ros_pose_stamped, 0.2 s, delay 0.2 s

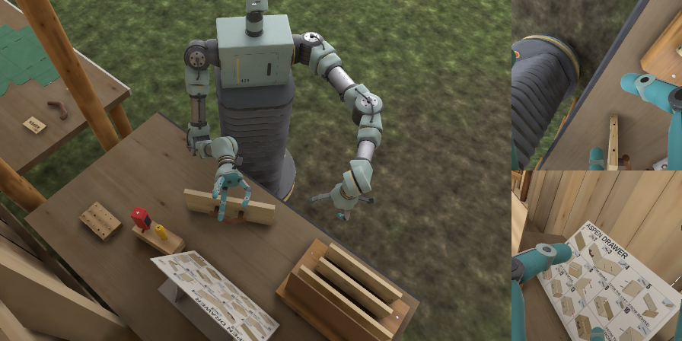R 635 -132 1076, 100 5 5, 5 -100 -6, 135, tips 0 -36 146, 78 46 143, -86 51 138. L 616 240 955, -14 -3 -99, 97 22 -14, 125, tips 0 35 146, 76 -44 144, -76 -44 144. Base. Camera 1151 -135 2141, -51 7 -86, 11 99 2
right_pose: {position: {x: 0.6351, y: -0.1324, z: 1.0755}, orientation: {x: -0.688, y: 0.005, z: -0.724, w: 0.040}}
right_gripper: {position: 0.1350}
right_thumb: {thumb_x: 0.0000, thumb_y: -0.0361, thumb_z: 0.1460}
right_index: {index_x: 0.0782, index_y: 0.0457, index_z: 0.1432}
right_middle: {middle_x: -0.0860, middle_y: 0.0508, middle_z: 0.1380}
left_pose: {position: {x: 0.6159, y: 0.2397, z: 0.9553}, orientation: {x: -0.624, y: -0.778, z: 0.056, w: 0.044}}
left_gripper: {position: 0.1248}
left_thumb: {thumb_x: 0.0000, thumb_y: 0.0353, thumb_z: 0.1463}
left_index: {index_x: 0.0757, index_y: -0.0441, index_z: 0.1442}
left_middle: {middle_x: -0.0764, middle_y: -0.0442, middle_z: 0.1439}
base: {forward: 0.0000, left: 0.0000, turn_left: 0.000}

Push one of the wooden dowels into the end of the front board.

right_pose: {position: {x: 0.6282, y: -0.1524, z: 1.0727}, orientation: {x: -0.702, y: -0.010, z: -0.711, w: 0.037}}
right_gripper: {position: 0.1192}
right_thumb: {thumb_x: 0.0000, thumb_y: -0.0551, thumb_z: 0.1470}
right_index: {index_x: 0.0602, index_y: 0.0347, index_z: 0.1472}
right_middle: {middle_x: -0.0610, middle_y: 0.0348, middle_z: 0.1470}
left_pose: {position: {x: 0.6159, y: 0.2396, z: 0.9553}, orientation: {x: -0.624, y: -0.778, z: 0.057, w: 0.044}}
left_gripper: {position: 0.1245}
left_thumb: {thumb_x: 0.0000, thumb_y: 0.0352, thumb_z: 0.1463}
left_index: {index_x: 0.0754, index_y: -0.0447, index_z: 0.1439}
left_middle: {middle_x: -0.0763, middle_y: -0.0443, middle_z: 0.1440}
